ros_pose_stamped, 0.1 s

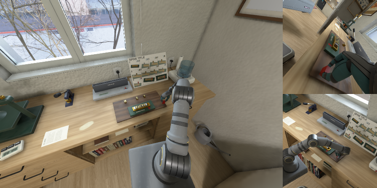R 487 -154 49, 0 0 -100, 8 100 0, 9, tips 13 24 104, 13 54 105, 6 37 58. Camera 19 142 683, 68 -14 -72, -20 -98 0
pose: {position: {x: 0.4869, y: -0.1538, z: 0.0493}, orientation: {x: -0.041, y: -0.999, z: -0.001, w: 0.001}}
gripper: {position: 0.0087}
thumb: {thumb_x: 0.0128, thumb_y: 0.0242, thumb_z: 0.1043}
index: {index_x: 0.0131, index_y: 0.0540, index_z: 0.1049}
middle: {middle_x: 0.0057, middle_y: 0.0371, middle_z: 0.0576}

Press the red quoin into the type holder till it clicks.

pose: {position: {x: 0.4875, y: -0.1509, z: 0.0849}, orientation: {x: -0.058, y: -0.998, z: 0.004, w: 0.002}}
gripper: {position: 0.0000}
thumb: {thumb_x: 0.0135, thumb_y: 0.0343, thumb_z: 0.1018}
index: {index_x: 0.0146, index_y: 0.0441, index_z: 0.1019}
middle: {middle_x: 0.0057, middle_y: 0.0370, middle_z: 0.0557}
